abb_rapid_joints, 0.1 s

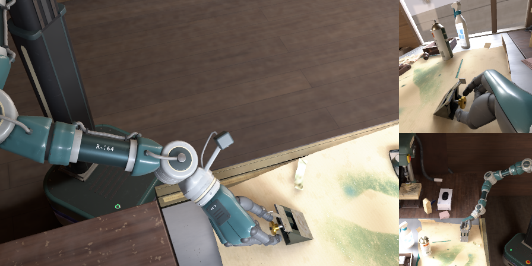R joints 39 51 -62 82 -7 -33 142, 681 -280 36, 63 45 -64, 64 -77 9, 17, tips 15 24 124, 16 69 125, 6 44 64, -10 41 57, -22 42 51. Torso joints 783. Camera 723 -685 810, -27 55 -79, 89 45 1
MoveAbsJ [38.6,50.9,-62.5,82.1,-7.3,-33.1,141.7], vmax, fine, tool0;
g_MoveTo 17.5;
Set_thumb [15.0,23.9,124.3];
Set_index [15.7,69.2,125.0];
Set_middle [6.1,43.5,64.0];
Set_ring [-9.7,41.5,57.1];
Set_little [-22.1,41.5,51.2];
Set_torso [783.3];

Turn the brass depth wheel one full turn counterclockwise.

MoveAbsJ [48.8,53.9,-72.9,79.8,20.8,-28.1,132.8], vmax, fine, tool0;
g_MoveTo 18.9;
Set_thumb [15.3,23.3,124.3];
Set_index [14.7,70.3,125.0];
Set_middle [6.1,43.6,69.4];
Set_ring [-9.7,40.5,63.1];
Set_little [-22.1,40.5,55.2];
